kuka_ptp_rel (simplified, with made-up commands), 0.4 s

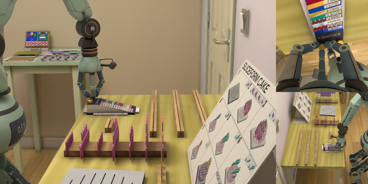R joints -22 14 135 -9 23 163, 295 126 60, 1 0 -100, -69 -72 -1, 17, tips 0 -17 145, 14 8 146, -15 8 146. Torso joints 258. Base. Camera 543 -1264 463, -5 96 -27, 100 5 -2

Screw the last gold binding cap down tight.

PTP_REL {A1 -0.05, A2 -0.62, A3 0.12, A4 0.23, A5 0.44, A6 -6.48}
GRIP(30.2)
SET_thumb({thumb_x 0.0, thumb_y -11.1, thumb_z 2.3})
SET_index({index_x 12.4, index_y 6.1, index_z 3.4})
SET_middle({middle_x -11.4, middle_y 7.7, middle_z 3.4})
